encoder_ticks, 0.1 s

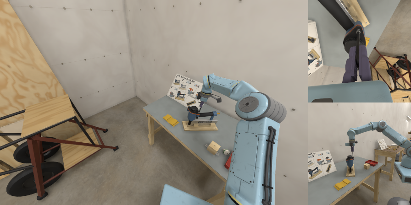R joints 9 48 35 67 -52 88 -90, 679 86 1091, -1 -1 -100, -100 2 0, 4. Torso joints 583. Camera 20 214 1582, 73 27 -63, 34 -94 0
2151,2592,2447,2806,1453,3044,1027,4,583

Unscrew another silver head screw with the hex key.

2175,2600,2490,2814,1422,3049,746,0,583
